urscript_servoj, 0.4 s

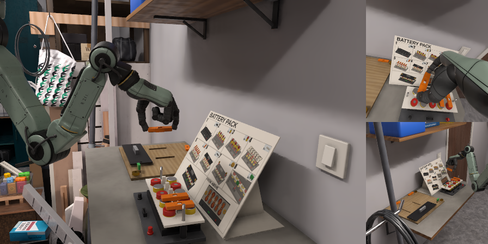R joints 80 29 119 30 -109 5, 305 -511 257, 31 10 -94, 50 -86 8, 46, tips 20 11 149, 19 100 150, 8 53 80, -13 51 71. Torso joints 670. Base. Camera -422 -1006 453, 85 49 -20, 50 -87 2
servoj([1.3985, 0.5087, 2.0808, 0.5196, -1.9031, 0.0908])
rq_move(153)
set_thumb([0.020, 0.011, 0.149])
set_index([0.019, 0.100, 0.150])
set_middle([0.008, 0.053, 0.080])
set_ring([-0.013, 0.051, 0.071])
set_torso([0.670])
set_base([0.000, 0.000, 0.0000])

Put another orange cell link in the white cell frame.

servoj([1.5038, 0.6947, 1.7347, 0.6389, -1.9407, -0.2235])
rq_move(186)
set_thumb([0.020, 0.018, 0.149])
set_index([0.020, 0.094, 0.150])
set_ring([-0.013, 0.051, 0.070])
set_base([0.000, 0.000, -0.0001])
